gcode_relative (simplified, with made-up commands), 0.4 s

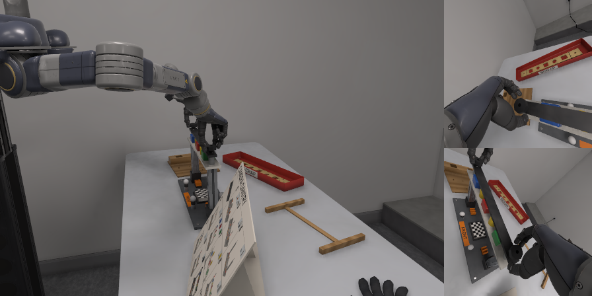R 557 -86 1023, 0 -1 -100, 78 63 -1, 44, tips 15 17 125, 24 76 125, 6 76 126, -10 40 66, -22 39 59. L 559 264 1026, 0 0 -100, -78 -62 0, 44, tips 15 -17 125, 23 -76 125, 7 -76 125, -10 -40 66, -22 -39 60. Base. Camera 338 -1142 1340, 23 93 -29, 97 -24 -2

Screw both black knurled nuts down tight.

T1 G91 G1 X-0.1 Y0.8 Z0.6 A-0.1 B0.2 C29.4 S44.1
T2 G91 G1 X-0.1 Y-0.5 Z-0.4 A0.1 B0.0 C29.5 S44.2
